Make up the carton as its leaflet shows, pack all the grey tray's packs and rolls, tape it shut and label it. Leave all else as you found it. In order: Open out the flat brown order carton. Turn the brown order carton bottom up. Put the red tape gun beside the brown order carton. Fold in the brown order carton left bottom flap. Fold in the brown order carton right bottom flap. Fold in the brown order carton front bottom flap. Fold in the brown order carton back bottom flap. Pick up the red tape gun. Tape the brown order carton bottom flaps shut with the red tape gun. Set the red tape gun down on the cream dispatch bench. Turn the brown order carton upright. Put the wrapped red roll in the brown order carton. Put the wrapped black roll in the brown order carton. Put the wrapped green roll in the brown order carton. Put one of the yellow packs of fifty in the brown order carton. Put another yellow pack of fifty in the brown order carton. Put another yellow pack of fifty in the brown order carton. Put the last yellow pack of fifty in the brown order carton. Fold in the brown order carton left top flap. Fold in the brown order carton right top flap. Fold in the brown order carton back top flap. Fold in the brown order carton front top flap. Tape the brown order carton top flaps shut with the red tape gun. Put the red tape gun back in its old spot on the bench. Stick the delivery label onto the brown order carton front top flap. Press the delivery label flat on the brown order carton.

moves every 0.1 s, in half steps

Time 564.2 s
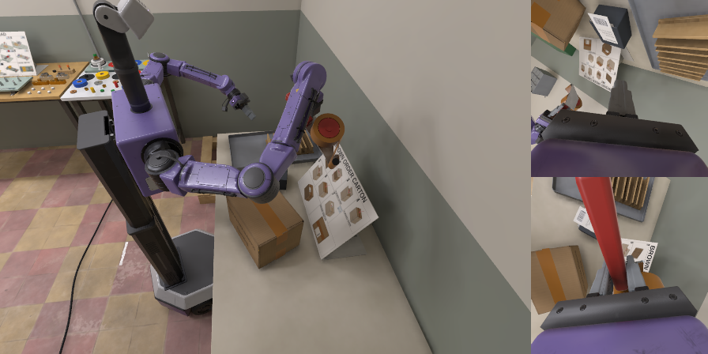C546 R538630444510594534581473551026e496619361 L487676522565551444546533583000e370629569

R545582375453538511500
R538584375455538508500
R534584375455538506500
R529586377458536505500
R526584378461532504500
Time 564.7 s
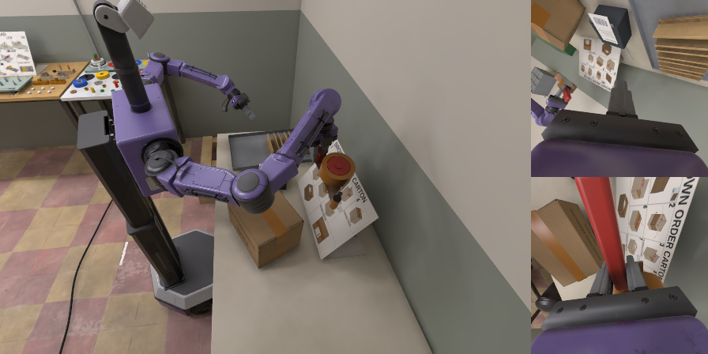C546 R547649415506600499595494530026e493618354 L487676522565551444546533583000e370629569

R523586379468524503500e483526461
R521586380478516501500
R518588380
R517586382492504498500
R516584384
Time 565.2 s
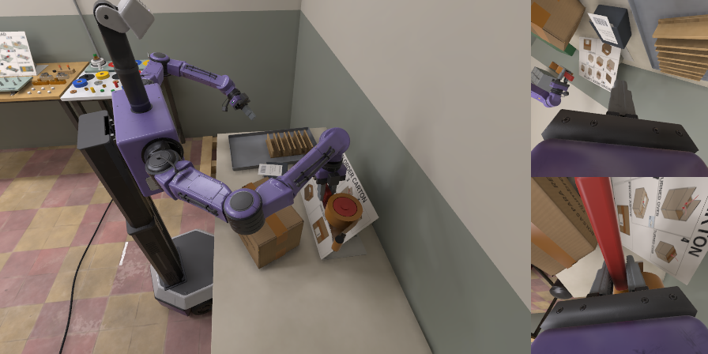C546 R553670388503599485598500519026e487625342 L487676522565551444546533583000e370629569

R516584386
R513584387
R513584387
R514582385
R514584385
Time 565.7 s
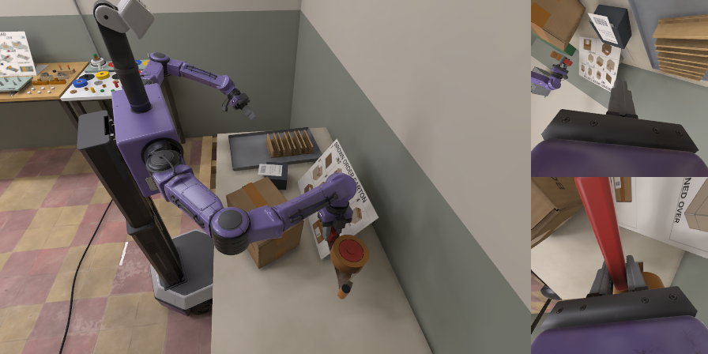C546 R556690361503599484598500518026e479630333 L487676522565551444546533583000e370629569

R516584386
R515584388
R516584389
R517584387
R524582387e522534524
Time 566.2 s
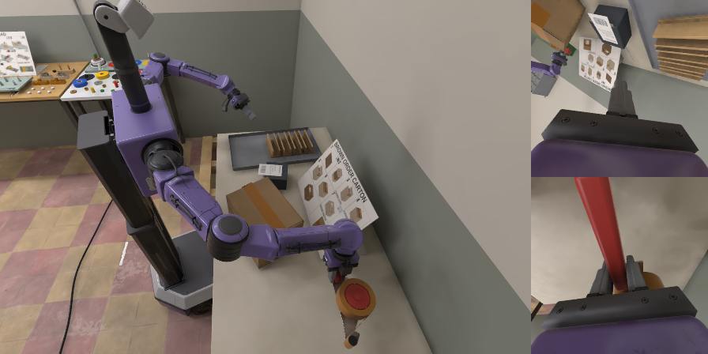C546 R560710335503599484598500518026e478634332 L487676522565551444546533583000e370629569

R525582395
R518578429
R509572467
R503560495
R501550503
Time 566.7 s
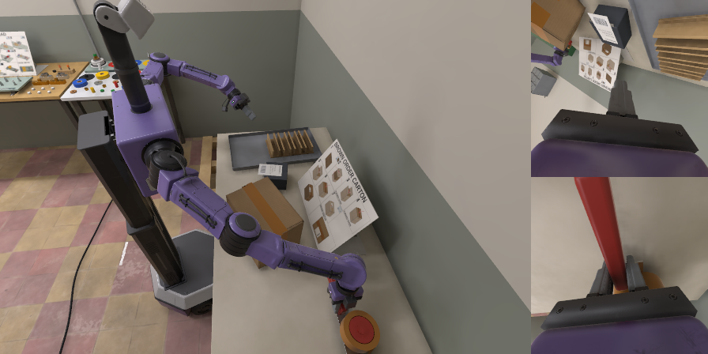C546 R563729320503599484598500518026e484644340 L487676522565551444546533583000e370629569

R500538504
R501528503
R500514500
R500508500500500500526
hold
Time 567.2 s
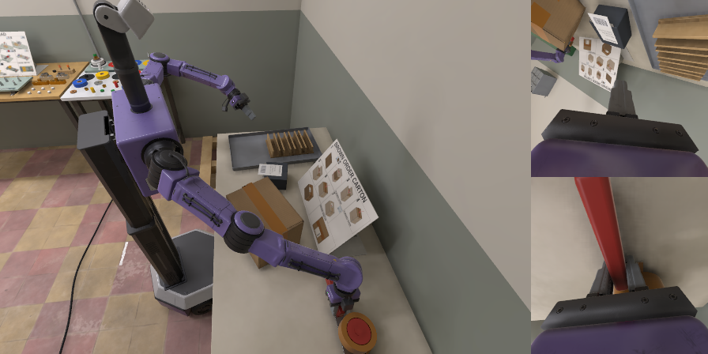C546 R563735320503598482598500518031e486647344 L487676522565551444546533583000e370629569

hold
hold
hold
hold
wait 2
R499498502
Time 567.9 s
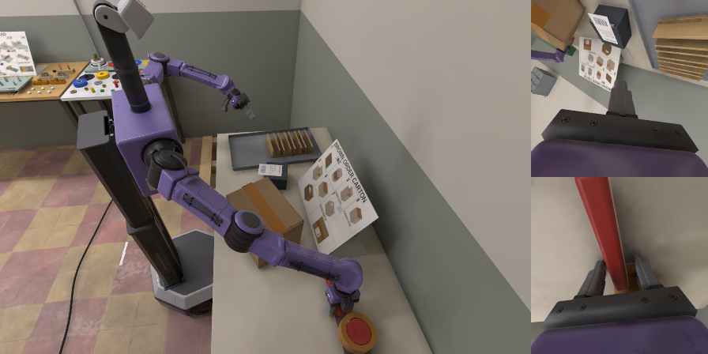C546 R563735320503599483598500518052e486648344 L487676522565551444546533583000e370629569

hold
hold
hold
R502462501 L498526466481484502530
R502424501497498501500 L494554433464468506500
